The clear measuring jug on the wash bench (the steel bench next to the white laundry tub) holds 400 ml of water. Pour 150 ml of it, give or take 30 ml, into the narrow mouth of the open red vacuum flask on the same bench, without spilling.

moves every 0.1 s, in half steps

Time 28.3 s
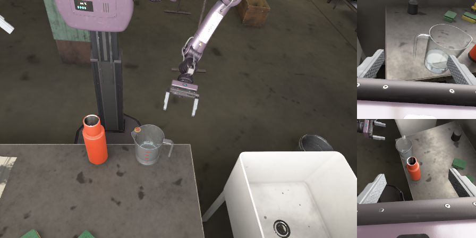C549 R406601381573568491486501401110e319581450 L531689419487538408401497512110e569599509

hold
hold
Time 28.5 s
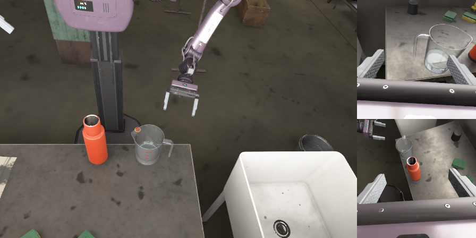C549 R406601381573568491486501401110e319581450 L531689419487538408401497512110e569599509

hold
hold
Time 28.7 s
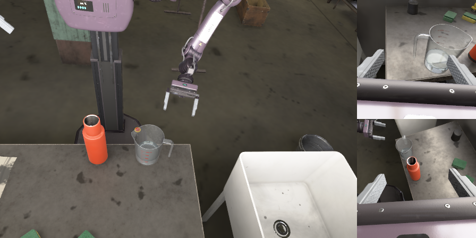C549 R406601381573568491486501401110e319581450 L531689419487538408401497512110e569599509

done
